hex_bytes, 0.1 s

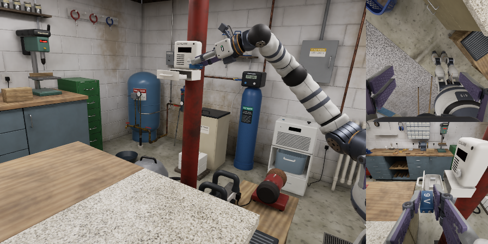R 57 12 876, -77 38 52, 56 0 83, 25. L 344 207 292, 12 99 2, -18 0 98, 120. Camera 432, 1 27 96, 100 -4 0

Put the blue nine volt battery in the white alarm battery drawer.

82083286D80880081ADBC800800800800800800000
